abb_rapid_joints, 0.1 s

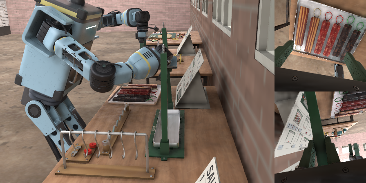R joints 79 31 -60 92 101 -54 129, 534 -7 241, 5 86 -51, -100 1 -6, 22. L joints 115 79 -87 128 93 -95 49, 366 366 275, -1 2 -100, 0 -100 -2, 110. Torso joints 441. Base. Camera 617 -1490 576, -15 95 -29, 99 15 -4
T_ROB_R: MoveAbsJ [78.8,31.3,-59.5,91.9,101.0,-54.4,129.2], vmax, fine, tool0;
T_ROB_R: g_MoveTo 21.6;
T_ROB_L: MoveAbsJ [115.1,79.3,-87.3,128.4,92.9,-94.9,49.4], vmax, fine, tool0;
T_ROB_L: g_MoveTo 110.0;
Set_torso [440.9];
Set_base [0.0,0.0,0.0];

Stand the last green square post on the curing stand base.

T_ROB_R: MoveAbsJ [80.7,29.4,-60.7,89.1,100.7,-56.3,130.9], vmax, fine, tool0;
T_ROB_R: g_MoveTo 0.4;
Set_base [0.0,-0.1,0.0];
